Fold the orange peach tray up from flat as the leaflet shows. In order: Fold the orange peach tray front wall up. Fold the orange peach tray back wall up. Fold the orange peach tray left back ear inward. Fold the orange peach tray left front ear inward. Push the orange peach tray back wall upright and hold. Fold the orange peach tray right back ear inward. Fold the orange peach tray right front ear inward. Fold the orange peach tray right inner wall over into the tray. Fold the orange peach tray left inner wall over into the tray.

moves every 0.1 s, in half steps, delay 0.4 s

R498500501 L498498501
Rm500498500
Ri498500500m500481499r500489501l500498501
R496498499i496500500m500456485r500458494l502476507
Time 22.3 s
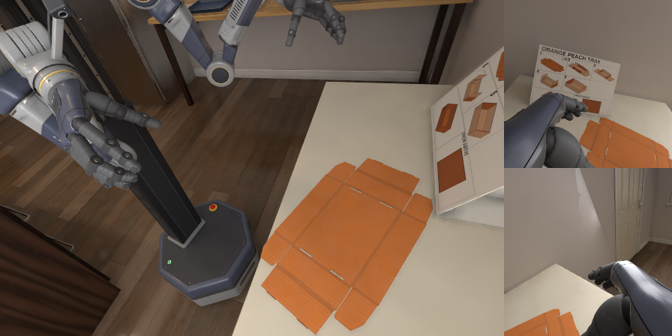C546 R449556330572569494503488401096t515488623i521606624m504606625r487607622l472604602e393599373 L526567418491563423401498510096t515512623i521394624m504394625r487393622l472396602e457597466

Ri495500500m502446462r502437467l506446496
Rm502461457r503451448l507440468 L496498499
Ri498500500m502484471r502479458l505464455
Rl501490466
Rm500499494
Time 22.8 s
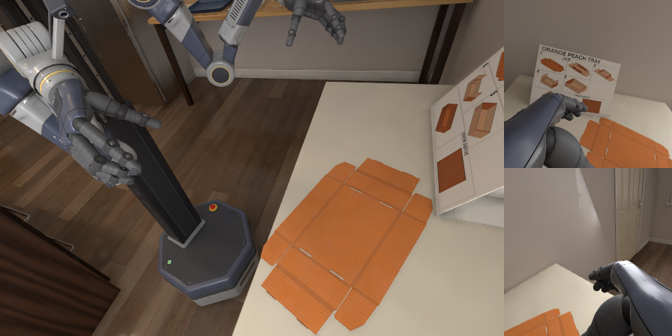C546 R449556330572569494503488401096t515488623i520606624m504593625r487598623l472602604e393599373 L526567418491563423401498510096t515512623i521394624m504394625r487393622l472396602e457597466

Rm500500495r500500498l500502495
Rr500500498l500501497 L497500497501500497500
Rr500500498l501500498 L492504490503502490500
Rr500500498 L484508478510506480500e478510480
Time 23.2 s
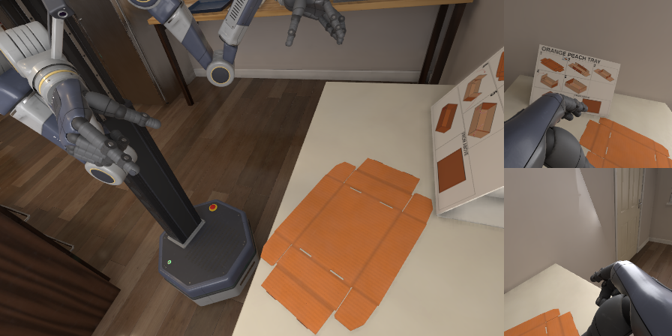C546 R449556330572569494503488401071t515488623i515605624m506544579r490539571l479538566e393599373 L526567418491563423401498510096t515512623i521394624m504394625r487393622l472396602e457597466

L476514466517510469500e464516468
L467518460524512460500e451520468
Rr500501499 L462518462531512454500e440520474
L458514470532512451500e434518480
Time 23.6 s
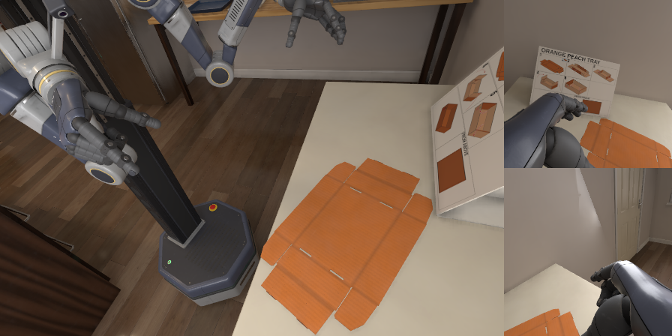C546 R449556330572569494503487401072t515488623i515606624m506544574r490539568l478539560e393599373 L526568417493564424401501511096t515512623i521394624m504394625r487393622l472396602e456597466

L458510483533510453500e435516488
L463508491532510457500e444512498
L473504496524508466500e459506503
L484500501514504480500e473502503
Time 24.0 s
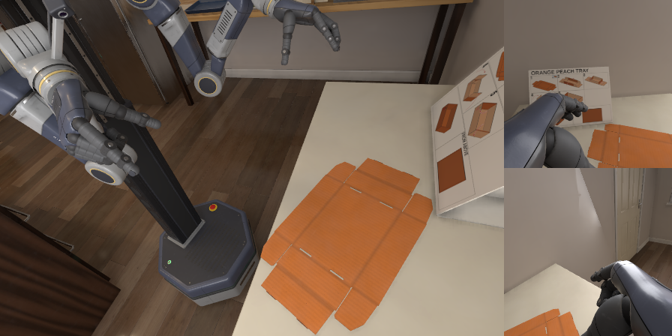C546 R449556330572569494503488401072t515488623i515606624m506544574r490539567l479539560e393599373 L520572410507577437406526522096t515512623i521394624m504394625r487393622l472396602e445601459

L492500503506502492500
hold
L498498501500500500500
hold
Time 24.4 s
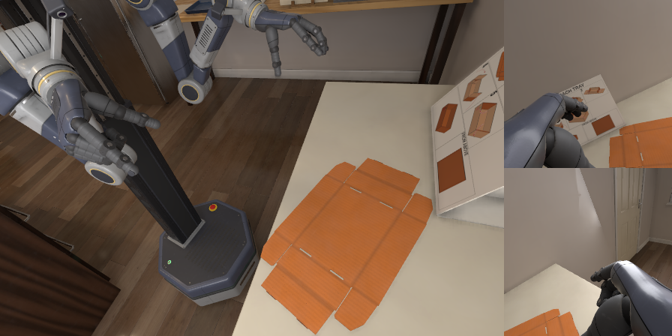C546 R448556330572569494503488401072t515488623i515606624m506544574r490540567l479539560e393599373 L514574408529584455420547537096t515512623i521394624m504394625r487393622l472396602e433604458

hold
R501500502492492503500
R505502502481484506500
R507504502475478508500
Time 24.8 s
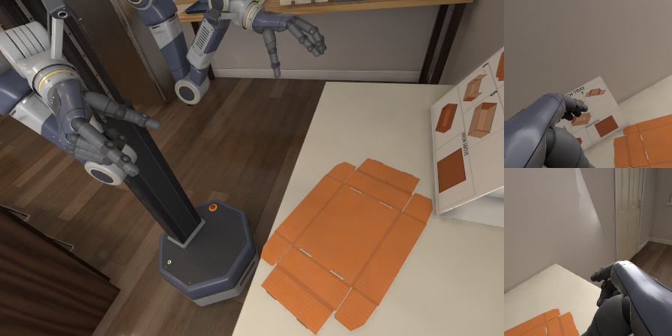C546 R449556330572569494503488401072t515488623i515606624m506544574r490540567l479539560e393599373 L513574408532585457422549539096t515512623i521394624m504394625r487393622l472396602e431604458

R506506500475478508500
R506506500475478508500
R507504502475478508500 L498500501
R507504502475478508500
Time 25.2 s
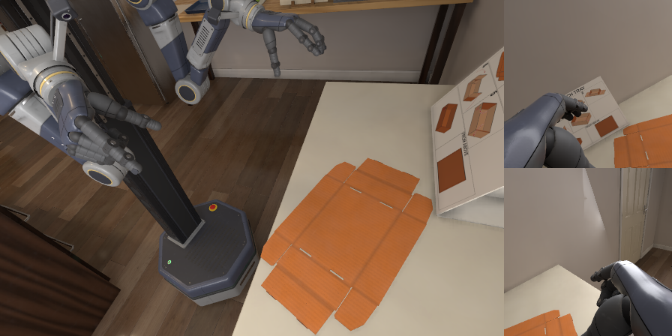C546 R449556330571570493509481402072t515488623i515606624m506544574r490540567l479539560e390600373 L513574408532585457422549539096t515512623i521394624m504394625r487393622l472396602e431604458

R509504501475478508500
R506504500475478507500
R507504502475478507500
R507504502475478508500
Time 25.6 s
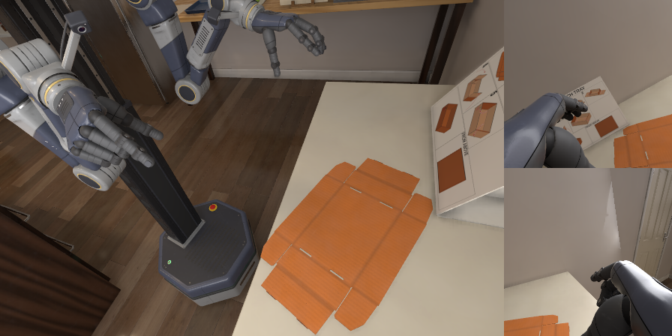C546 R451558330567574491528464411072t515488623i515606624m506544574r490540567l479539560e383602372 L513574408532585457422549539096t515512623i521394624m504394625r487393622l472396602e431604458

R507504502475478508500
R507504502477478508500
R507506502477478508500
R507506502475478508500
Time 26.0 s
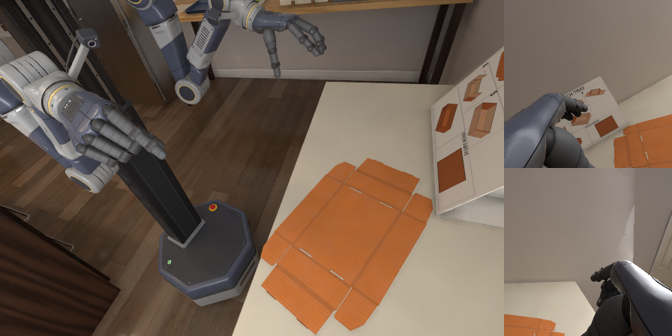C546 R453559330564575488544450426072t515488623i515606624m506544574r490540567l479539560e377603373 L513574408532585457422549539096t515512623i521394624m504394625r487393622l472396602e431604458

R507504502475478508500
R507504502475478508500
R507504502475478508500
R507504502475478508500
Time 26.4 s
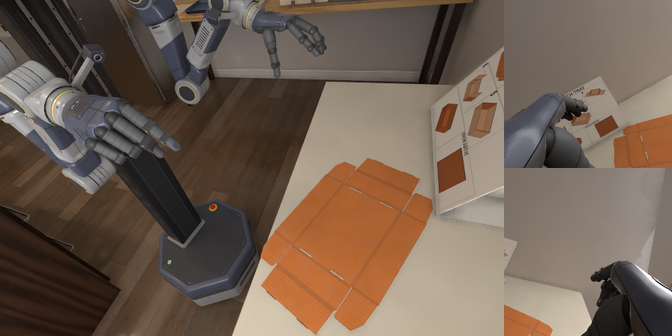C546 R456560330562577485559442445072t515488623i515606624m506544574r490540567l479539560e375604373 L513574408532585457422549539096t515512623i521394624m504394625r487393622l472396602e431604458

R507506502475478508500
R507506502475478508500
R508504504475478508500
R507504502475478508500
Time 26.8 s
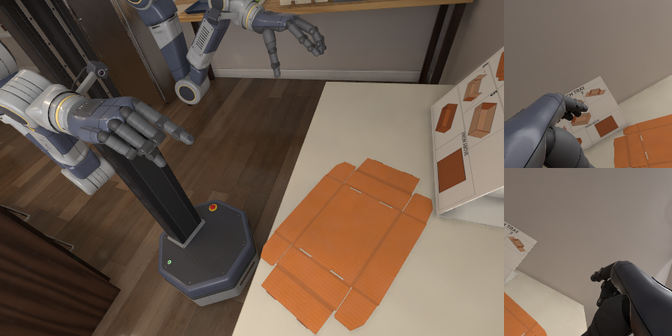C546 R457562330560578480571437467072t515488623i515606624m506544574r490540567l479539560e375604372 L513574408532585457422549539096t515512623i521394624m504394625r487393622l472396602e431604458

R507506502475478508500
R507506502475478508500
R507504502475478508500
R505506502475478508500
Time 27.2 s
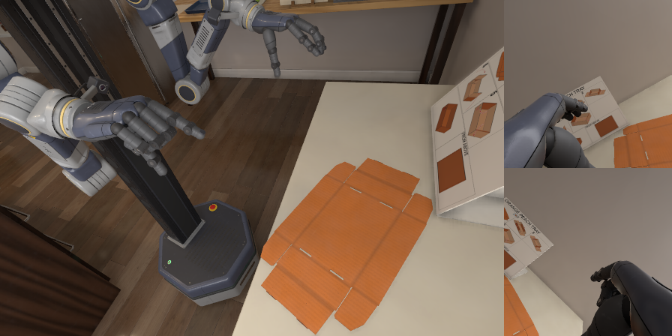C546 R460563330558577475578438492072t515488623i515606624m506544574r490540567l479539560e377603370 L513574408532585457422549539096t515512623i521394624m504394625r487393622l472396602e431604458

R505506502475478508500
R507506502477478508500
R507506502477478508500
R507504502475478508500
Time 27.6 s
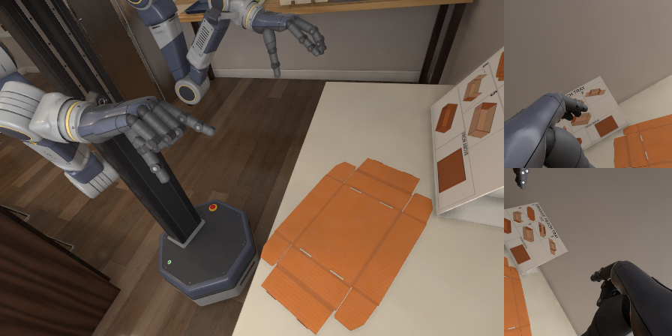C546 R462564330558576470581444517072t515488623i515606624m506544574r490540567l479539560e380603368 L513574408532585457422549539096t515512623i521394624m504394625r487393622l472396602e431604458

R507504502475478508500
R505506502476480510500
R505506502476480510500
R507506502475478508500
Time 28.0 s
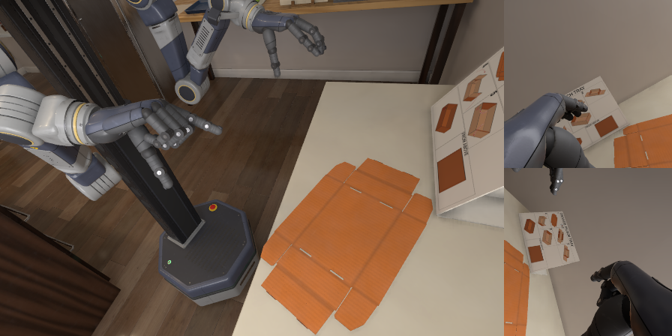C546 R464566330559573466579455541072t515488623i515606624m506544574r490540567l479539560e384602365 L513574408532585457422549539096t515512623i521394624m504394625r487393622l472396602e431604458

R507504502475478508500
R504506501475478508500
R504506501475478508500
R507506502475478508500
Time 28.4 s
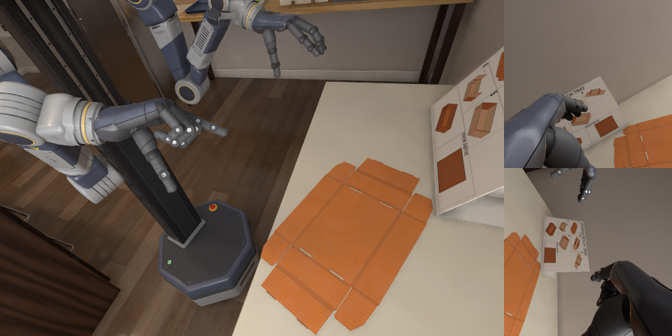C546 R465567330560570462574470561072t515488623i515606624m506544574r490540567l479539560e387600361 L513574408532585457422549539096t515512623i521394624m504394625r487393622l472396602e431604458

R507504502478478510500
R503502501486486507500
hold
hold
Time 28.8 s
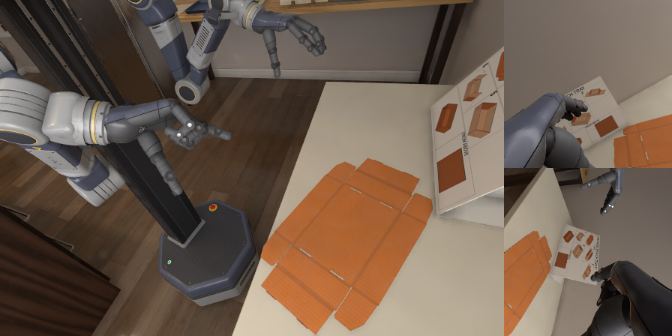C546 R467569330562566459563488577072t515488623i515606624m506544574r490540567l479539560e391598357 L513574408532585457422549539096t515512623i521394624m504394625r487393622l472396602e431604458

hold
hold
hold
R496498501
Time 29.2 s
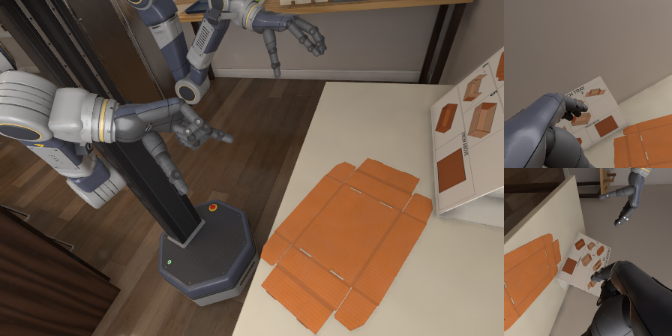C546 R469569330564565458555500584072t515488623i515606624m506544574r490540567l479539560e393597355 L513574408532585457422549539096t515512623i521394624m504394625r487393622l472396602e431604458

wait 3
R499504503e504506505 L498504501e504506499
R499516503e504518505 L498516501e504516499
R498530501e502530499 L498530501e504530499
R498540501e498540501 L498540501e500540500
R498550501e493546504 L498550501e492542503
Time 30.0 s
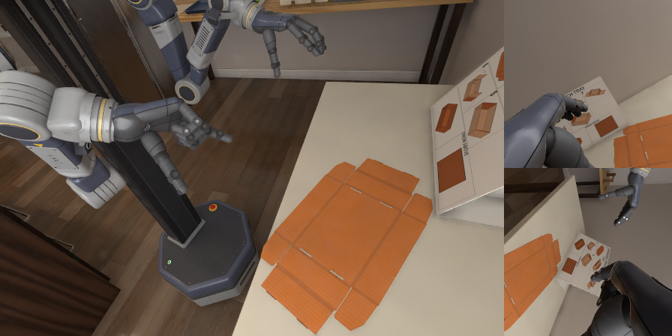C546 R468569330564565458555500583072t515488623i515606624m506544574r490540567l479539560e393597355 L513574408532585457422549539096t515512623i521394624m504394625r487393622l472396602e431604458

R498548501e493544504 L498548501e494542502
R496544501e497542503 L496544501e498540501
R496540501e501540502 L496540501e500540500
R499538503e502540499 L498538501e504540499
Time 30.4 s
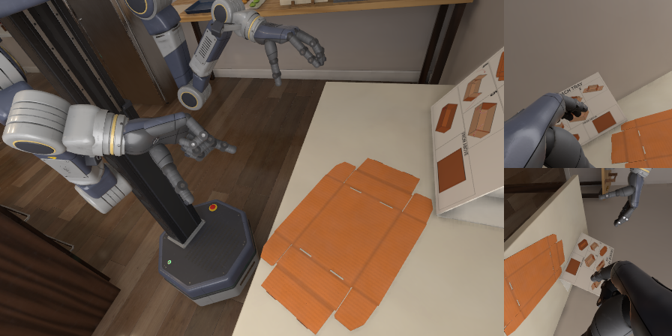C546 R468577330564565458555500583072t515488623i515606624m506544574r490540567l479539560e393603355 L513582408532585457422549539096t515512623i521394624m504394625r487393622l472396602e431610459

R499536503e501540497 L498538501e506540498
R498540501e500540500 L499540503e504540499
R498540501e500540500 L499538503e504540499
R498540501e500540500 L498538501e504540499
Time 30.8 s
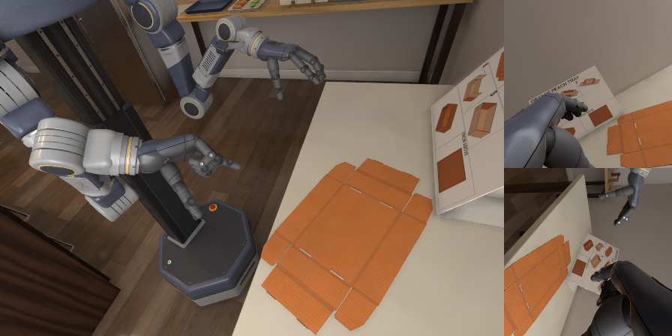C546 R468587330564565458555500583072t515488623i515606624m506544574r490540567l479539560e392613356 L513592408532585457422549539096t515512623i521394624m504394625r487393622l472396602e429619459

R498536501e502540499 L498538501e504540499
R498532501e505538496 L498534501e508540497
R498524501e510532492 L498524501e516536492
R498512501 L498510501e513520494
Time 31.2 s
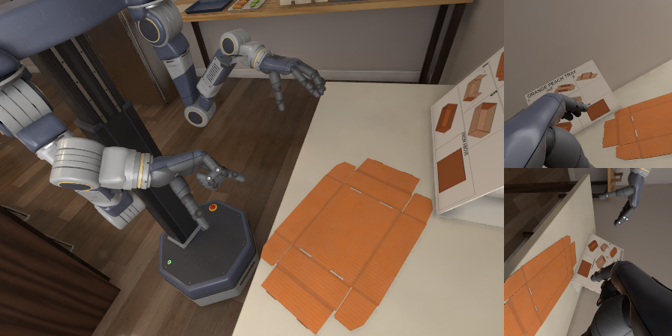C546 R468595330564565458555500583072t515488623i515606624m506544574r490540567l479539560e392622356 L513600408532585457422549539096t515512623i521394624m504394625r487393622l472396602e430628459

hold
hold
hold
hold
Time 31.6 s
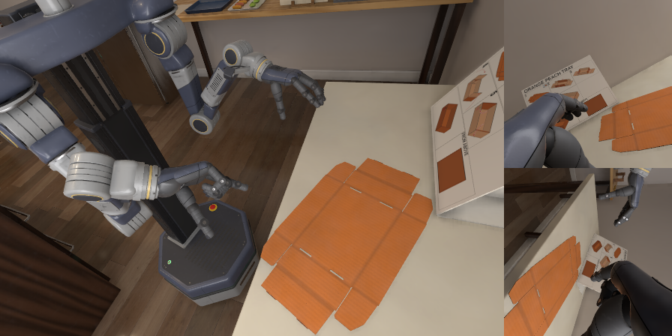C546 R468603330564565458555500583072t515488623i515606624m506544574r490540567l479539560e393630355 L513608408532585457422549539096t515512623i521394624m504394625r487393622l472396602e431637458

hold
B503494506
B510482518
L497500497 B517469530
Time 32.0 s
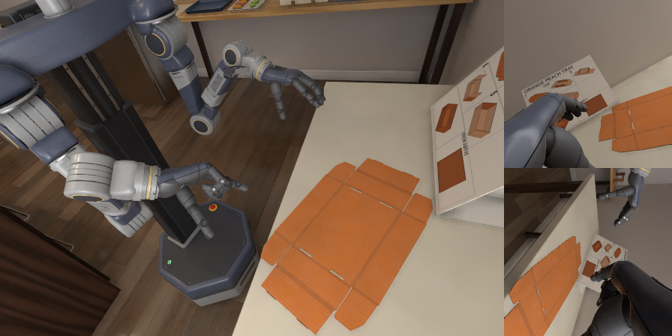C546 R468603330564565458555500583072t515488623i515606624m506544574r490540567l479539560e393631355 L513608408532585457422549539096t515512623i521394624m504394625r487393622l472396602e432638458

B523460539
B526455543
B525457542
B521464536
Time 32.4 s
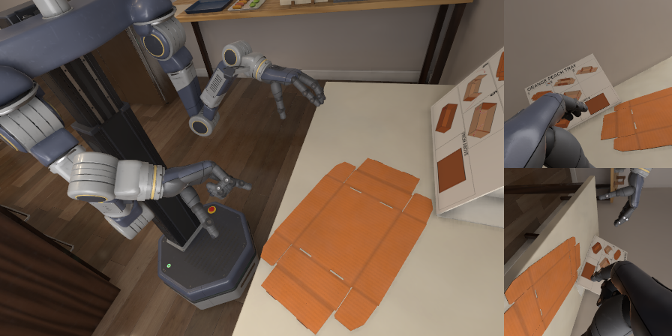C546 R472602330565564460552500586072t515488623i515606624m506544574r490540567l479539560e395631352 L513608409534584458421549535096t515512623i521394624m504394625r487393622l472396602e431638456

B514476525
B506489511
hold
hold
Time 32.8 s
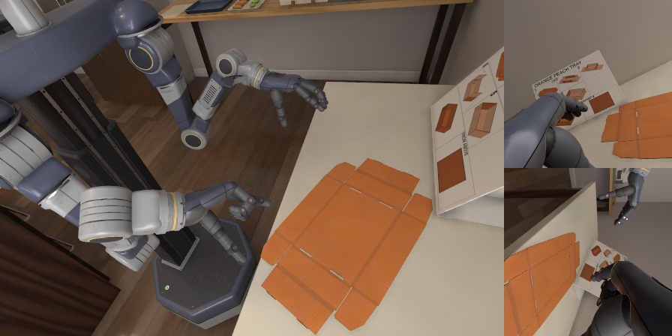C546 R483604317570565469541499591072t515488623i515606624m506544574r490540567l479539560e403631333 L514608401539585463417549526096t515512623i521394624m504394625r487393622l472396602e426638441

hold
hold
hold
hold
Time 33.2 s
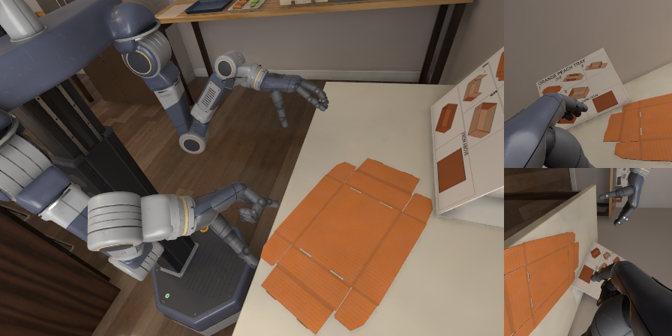C546 R486603317571565471538500593072t515488623i515606624m506544574r490540567l479539560e407631326 L514608402540585464416549523096t515512623i521394624m504394625r487393622l472396602e424638435

hold
hold
hold
R514518542500508500500
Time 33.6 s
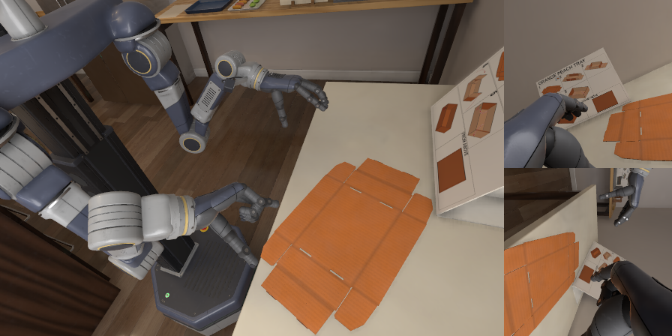C546 R486603317571565471538500593072t515488623i515606624m506544574r490540567l479539560e407631327 L515608401540585464416549523096t515512623i521394624m504394625r487393622l472396602e425638435

R528538583500518500500
R531544597499520498500
R533544597499520498500
R534544592500520500500
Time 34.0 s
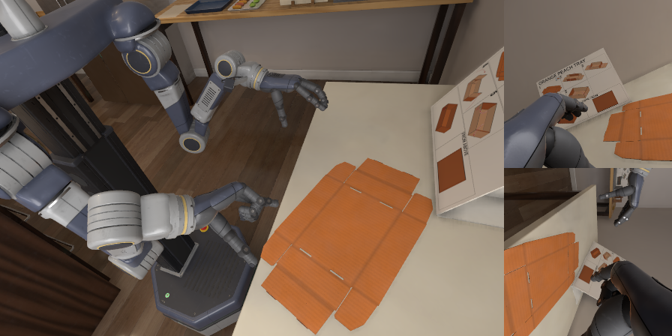C546 R486603318570565470539500592072t515488623i515606624m506544574r490540567l479539560e407631327 L514608401540585464416549523096t515512623i521394624m504394625r487393622l472396602e425638435

R532544588499520498500
R531544585499520498500
R531544585499520498500
R532544580499520498500
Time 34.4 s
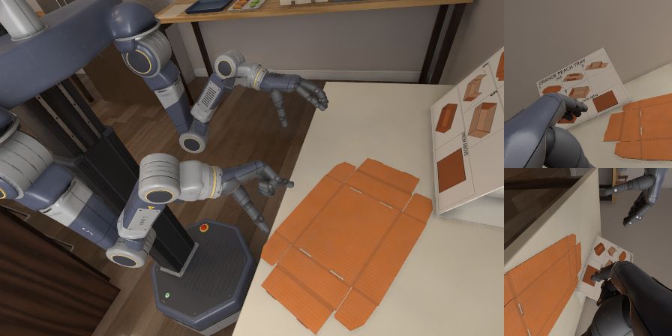C546 R493613338565565460552500585072t515488623i515606624m506544574r490540567l479539560e399635335 L514608402540585464416549523096t515512623i521394624m504394625r487393622l472396602e425638435

R528544571499518498500
R523538537502510499500
R519536500
R526534472
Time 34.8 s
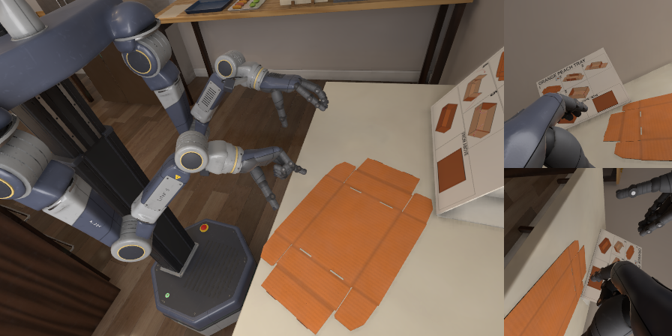C546 R500623356558564450565501576072t515488623i515606624m506544574r490540567l479539560e398635340 L514608402540585464416549523096t515512623i521394624m504394625r487393622l472396602e425638435

R536534458
R546532448
R550528447503500501500
R531514466
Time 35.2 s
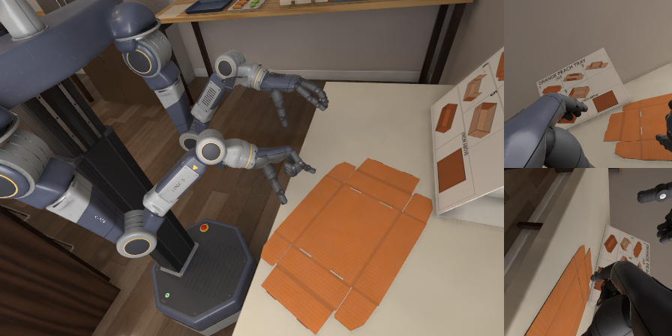C546 R506632362554565447570500572072t515488623i515606624m506544574r490540567l479539560e400634342 L515608402540585464416549523096t515512623i521394624m504394625r487393622l472396602e425638435

R507502489
R498498501
hold
R498502501
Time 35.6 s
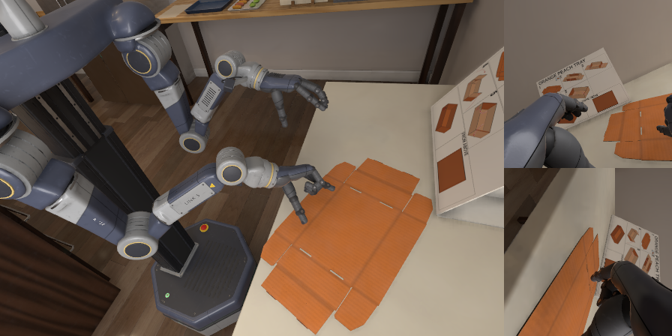C546 R516639351554566447570500571072t515488623i515606624m506544574r490540567l479539560e403633340 L515608402540585464416549523096t515512623i521394624m504394625r487393622l472396602e425638435

R498520501
R496538499
R496538499
R496530499500498500500
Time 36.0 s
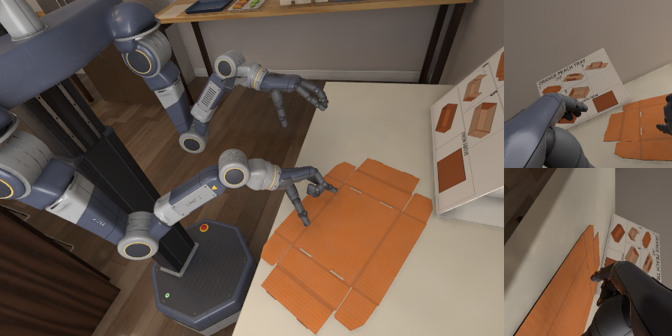C546 R517639351554566447570500572072t515488623i515606624m506544574r490540567l479539560e404633340 L514608402540585464416549523096t515512623i521394624m504394625r487393622l472396602e424638435

R486516503500492500500
R472510505501486502500
R464508506501480504500
R458506506503474508500t505500501i503499501
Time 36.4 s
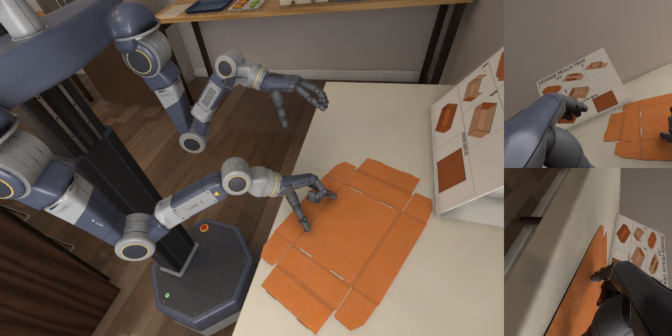C546 R517646351554566448570500572072t514487623i515606624m506544574r490540567l479539560e401634339 L514608402540585464416549523096t515512623i521394624m504394625r487393622l472396602e425638435

R454506507503472509500t506499500
R452506508503472509500t506499500i504498501
R448506509505472509500t506499500
R445506512506472511500t506500500i504499501
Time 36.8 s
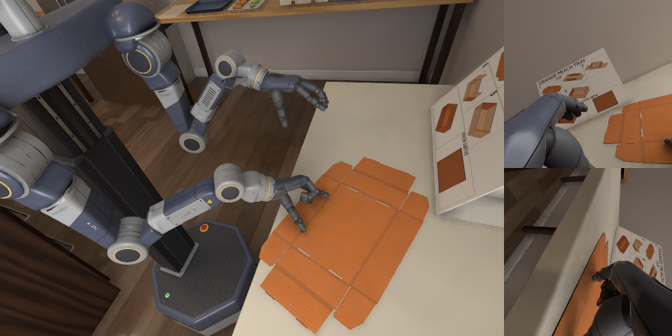C546 R512647352560566455561500579072t511488623i513607623m506544574r490540567l479539560e397636338 L515608402540585464416549523096t515512623i521394624m504394625r487393622l472396602e425638435

R443506511504470511500t506501501i504500501
R444504511503472509500t506502501i505501500
R463506508502484506500t506501501
R484506503499494504500
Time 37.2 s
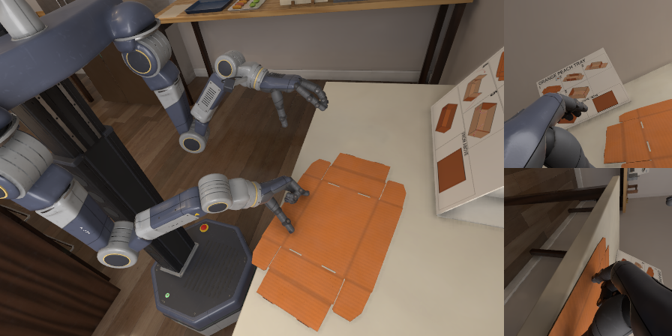C546 R503647354564570468545500589072t513487622i513604624m506544574r490540567l479539560e390637337 L514608402540585464416549523096t515512623i521394624m504394625r487393622l472396602e425638435

R494508502t506501501
Ri504499501
R494508502
Rt506502501
